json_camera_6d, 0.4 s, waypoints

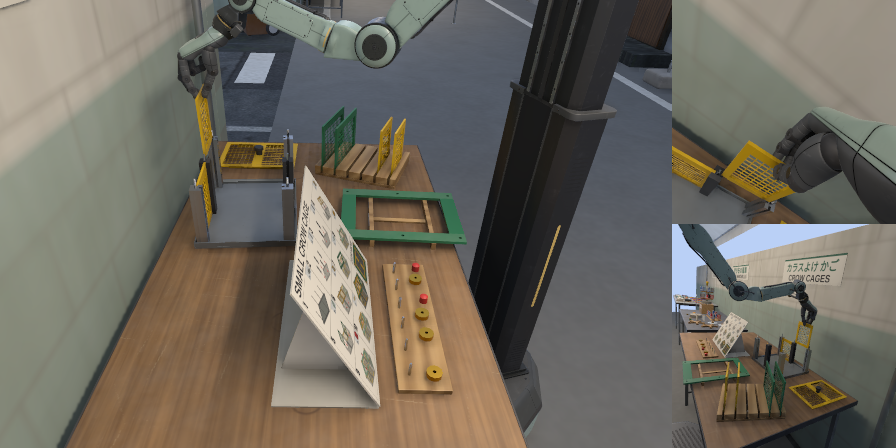R -356 -346 1252, -7 84 54, -100 -4 -8, 0, tips 20 45 148, 31 64 150, 8 65 149, -13 52 67. Base. Camera 737, 3 -84 -55
{"arm": {"position": [-0.356, -0.346, 1.252], "rotation": [0.044, 0.548, -0.836, -0.996, -0.037, -0.077], "gripper": 0.000, "thumb": [0.020, 0.045, 0.148], "index": [0.031, 0.064, 0.150], "middle": [0.008, 0.065, 0.149], "ring": [-0.013, 0.052, 0.067]}, "base": [0.000, 0.000, 0.000]}

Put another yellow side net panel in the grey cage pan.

{"arm": {"position": [-0.356, -0.336, 1.258], "rotation": [0.044, 0.548, -0.835, -0.996, -0.038, -0.078], "gripper": 0.000, "thumb": [0.022, 0.068, 0.139], "index": [0.028, 0.051, 0.144], "middle": [0.007, 0.055, 0.144], "ring": [-0.013, 0.051, 0.068]}, "base": [0.000, 0.000, 0.001]}
